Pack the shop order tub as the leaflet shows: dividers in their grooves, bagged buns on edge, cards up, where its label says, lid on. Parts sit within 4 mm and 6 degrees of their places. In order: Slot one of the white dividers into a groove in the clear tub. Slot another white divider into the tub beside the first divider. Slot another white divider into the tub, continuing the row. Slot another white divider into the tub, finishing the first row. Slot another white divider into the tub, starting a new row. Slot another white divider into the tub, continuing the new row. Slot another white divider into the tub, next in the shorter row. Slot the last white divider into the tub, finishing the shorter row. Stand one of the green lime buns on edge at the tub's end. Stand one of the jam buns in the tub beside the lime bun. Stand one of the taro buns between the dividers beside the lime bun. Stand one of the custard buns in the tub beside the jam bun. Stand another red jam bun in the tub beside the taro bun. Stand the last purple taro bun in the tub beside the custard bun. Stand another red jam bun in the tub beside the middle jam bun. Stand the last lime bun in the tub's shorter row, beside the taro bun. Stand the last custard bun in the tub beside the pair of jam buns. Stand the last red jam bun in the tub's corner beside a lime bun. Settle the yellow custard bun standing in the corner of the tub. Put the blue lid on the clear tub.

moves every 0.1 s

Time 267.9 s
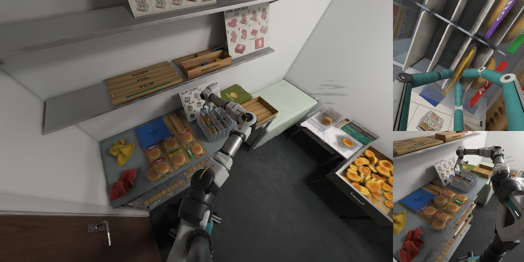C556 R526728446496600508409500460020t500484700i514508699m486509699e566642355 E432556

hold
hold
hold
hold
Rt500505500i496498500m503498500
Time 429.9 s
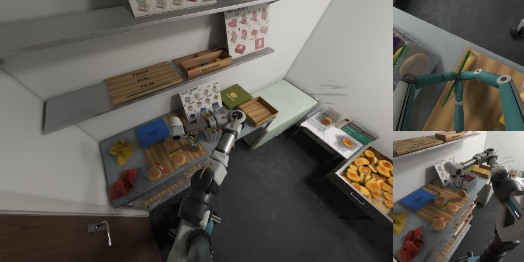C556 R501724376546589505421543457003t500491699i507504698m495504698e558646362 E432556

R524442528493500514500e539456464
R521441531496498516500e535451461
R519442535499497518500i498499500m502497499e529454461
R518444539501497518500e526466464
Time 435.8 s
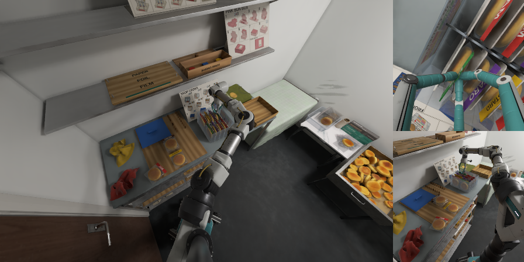C556 R544729453497600506411500455003t500492699i507505699m495504698e563641357 E432556

hold
hold
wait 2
Rt500499500i501500500m498500500
Rt500495501i505502501m494502501
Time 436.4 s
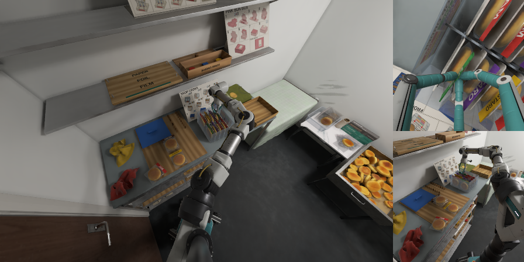C556 R544729452497600506411500455003t500492699i507505699m495504699e563640357 E432556

Rt500492501i507503501m491504501
hold
hold
hold
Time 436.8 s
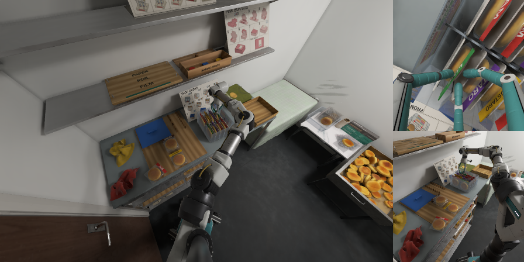C556 R544729452497600506411500455020t500484700i514508700m486508700e563640357 E432556

hold
hold
hold
R500498498
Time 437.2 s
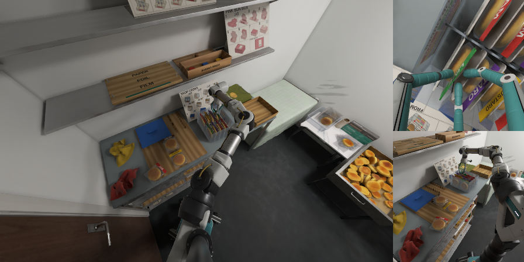C556 R544729452497600506411500455020t500484700i514508700m486508700e563640357 E432556

R500496498
R500494498
R500489498
R500485498
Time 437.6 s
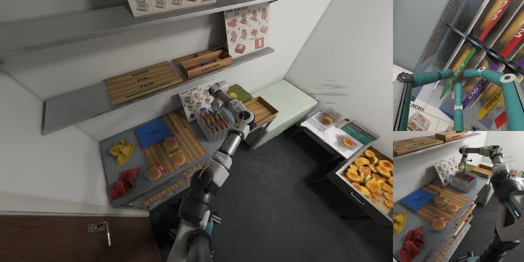C556 R544727452497600506411500455020t500484700i514508700m486508700e564640356 E432556

R500481498
R500481498
R500485498
hold
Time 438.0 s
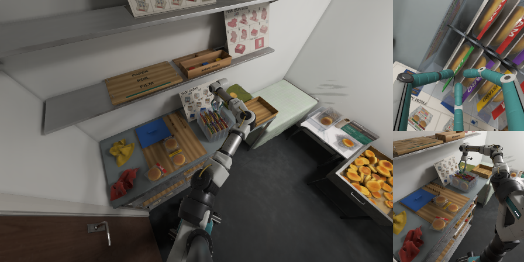C556 R544722452497600506411500455020t500484700i514508700m486508700e564639356 E432556

hold
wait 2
R501501498500502500500
R502505498500505500500
R502511498500505500500
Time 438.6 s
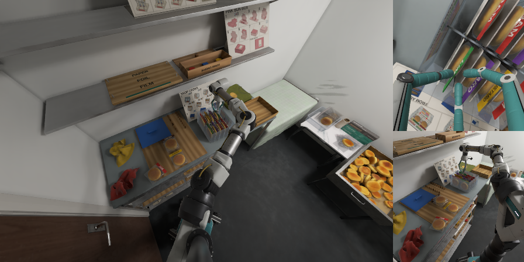C556 R545722452498600506410500456020t500484700i514508700m486508700e564639356 E432556

R501515499500504500500
R501517499
R500516499
R500511498500501500500
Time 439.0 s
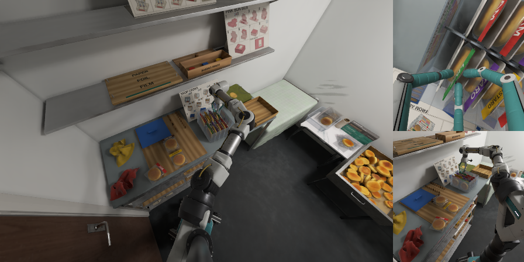C556 R545728452498600506408500460020t500484700i514508700m486508700e563640356 E432556

hold
hold
hold
Rt500504500i497498500m502498500
Rt500506500i495497500m504497500
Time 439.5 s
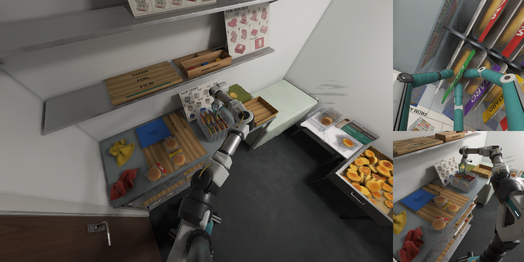C556 R545730452498600506408500460018t500485700i514508700m486508700e563640357 E432556

Rt500506500m504497500
Rt500504500i496498500m505498500
Rt500504499i496498499m504498499
Rt500504499i496498499m504498499
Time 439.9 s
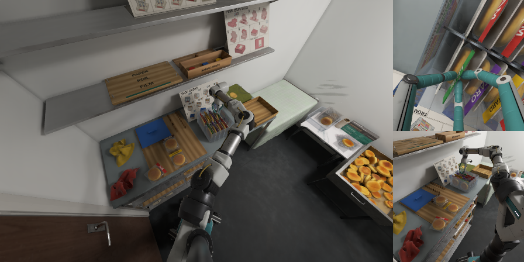C556 R545730452498600506408500460005t500491700i508505699m492505699e563640357 E432556

Rt500504499
Rt500503499
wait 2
Rm500499500
R499496498i499498500
R499493498t500502500
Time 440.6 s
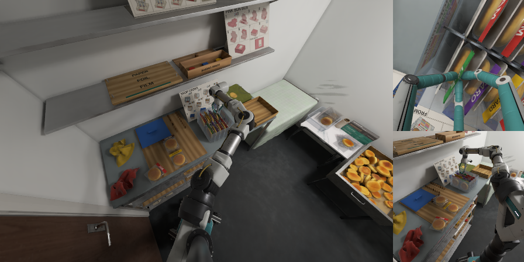C556 R545730452498600506408500460005t500492699i508506700m493505699e563640357 E432556

R500490499500499500500i499498499
R500489499500498500500
R499490500500497500500i498498499
R499492499500496500500
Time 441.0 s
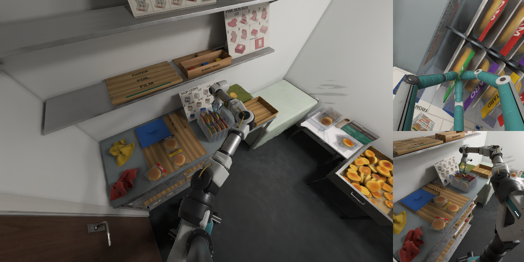C556 R545727453498600506409500458005t500492700i507505700m492505700e563640357 E432556

R499494499500496500500
R500496499500497500500
hold
hold
